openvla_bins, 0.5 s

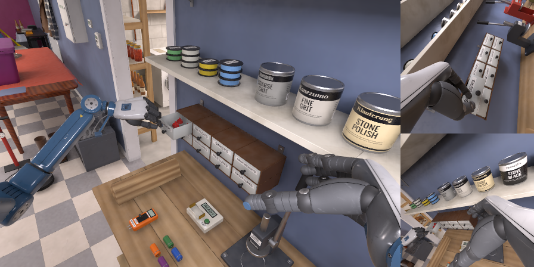R 146 80 393, -59 5 80, 76 -29 58, 136, tips 21 -15 175, 30 148 177, 6 149 178, -18 150 173, -40 147 146. L -196 -39 1046, 57 35 75, -82 27 50, 1, tips 22 -48 176, 23 -79 179, 9 -62 106, -14 -57 94, -30 -56 85. Camera 903, 4 -84 -54

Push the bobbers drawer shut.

129 128 128 128 128 128 255 128 128 128 128 128 128 128 128 128 128 128 128 128 128 128 170 114 157 128 129 127 0 127 122 128 128 130 128 128 128 128 128 128 128 128 128 128
